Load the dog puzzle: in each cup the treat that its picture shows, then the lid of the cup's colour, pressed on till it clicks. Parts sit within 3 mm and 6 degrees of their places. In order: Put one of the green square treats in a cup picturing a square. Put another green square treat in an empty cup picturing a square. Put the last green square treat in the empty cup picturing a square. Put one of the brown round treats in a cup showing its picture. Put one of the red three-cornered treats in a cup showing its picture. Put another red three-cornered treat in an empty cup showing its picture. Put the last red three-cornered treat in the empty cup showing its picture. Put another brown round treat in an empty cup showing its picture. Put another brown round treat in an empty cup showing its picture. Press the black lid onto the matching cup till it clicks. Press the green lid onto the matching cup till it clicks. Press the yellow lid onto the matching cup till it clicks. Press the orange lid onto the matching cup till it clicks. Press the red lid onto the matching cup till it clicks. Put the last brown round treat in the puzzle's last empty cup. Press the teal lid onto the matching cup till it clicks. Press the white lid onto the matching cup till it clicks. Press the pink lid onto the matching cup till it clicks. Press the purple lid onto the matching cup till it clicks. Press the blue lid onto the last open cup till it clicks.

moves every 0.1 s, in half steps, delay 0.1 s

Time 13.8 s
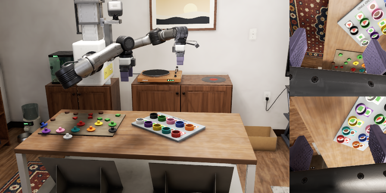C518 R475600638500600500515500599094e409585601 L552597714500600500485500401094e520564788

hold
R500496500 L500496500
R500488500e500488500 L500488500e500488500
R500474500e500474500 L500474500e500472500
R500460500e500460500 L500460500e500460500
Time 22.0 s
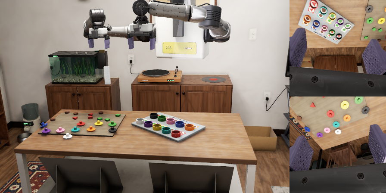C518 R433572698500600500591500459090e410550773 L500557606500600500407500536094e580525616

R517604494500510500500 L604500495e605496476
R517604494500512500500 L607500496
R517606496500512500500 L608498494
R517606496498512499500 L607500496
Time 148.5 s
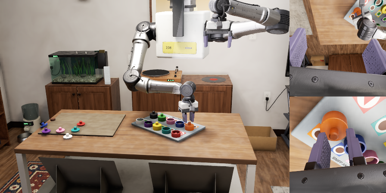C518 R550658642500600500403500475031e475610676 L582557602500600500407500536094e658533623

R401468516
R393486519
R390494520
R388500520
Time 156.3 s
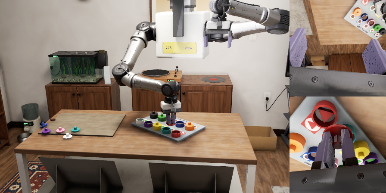C518 R533659622500600500403500475015e470603672 L582557602500600500407500536094e658533623

R520540493
R503524497
hold
R500500500
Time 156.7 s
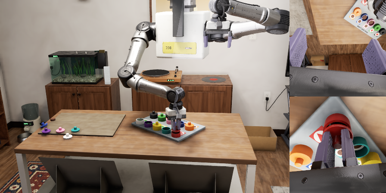C518 R536665621500600500403500475015e474605672 L582557602500600500407500536094e658533623

hold
hold
hold
R500504500
R500514500
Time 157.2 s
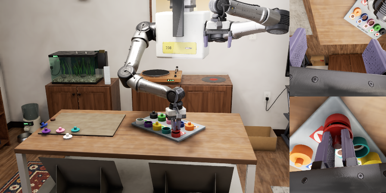C518 R536665621500600500403500475015e474605672 L582557602500600500407500536094e658533623

R501520503
R501518503
R500514500
R498512499
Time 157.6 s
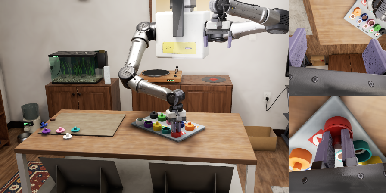C518 R536668621500600500403500475015e475606673 L582557602500600500407500536094e658533623

R498516499
R498518499
R499520502
hold
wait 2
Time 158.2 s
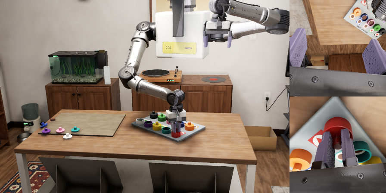C518 R536668621500600500403500475015e475606673 L582557602500600500407500536094e658533623

R499524502
R499526502
R499528502
hold
R500528500
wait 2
R500516500
R500506500500500500514
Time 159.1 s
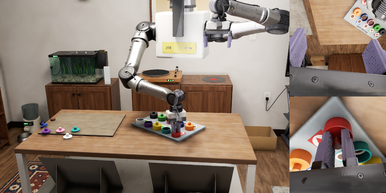C518 R536668621500600500403500475015e475606673 L582557602500600500407500536094e658533623

R500504500
hold
hold
hold
